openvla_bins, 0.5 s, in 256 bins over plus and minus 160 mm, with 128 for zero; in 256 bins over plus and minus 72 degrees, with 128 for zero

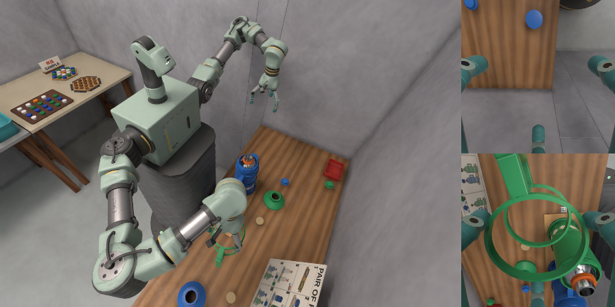R -9 258 705, -4 63 77, -45 -70 55, 110, tips 0 -66 148, 53 30 147, -54 30 147. L 170 -252 1020, -4 63 78, -100 -1 -4, 120, tips 0 68 147, 59 -34 147, -59 -34 147. Base. Camera 1025, 4 -63 -78

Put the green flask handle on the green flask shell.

130 35 142 127 133 136 171 128 128 128 128 128 128 128 128 128 128 128 128 128 128 128 216 128 128 128 128 128 128 128 128 128 128 128 128
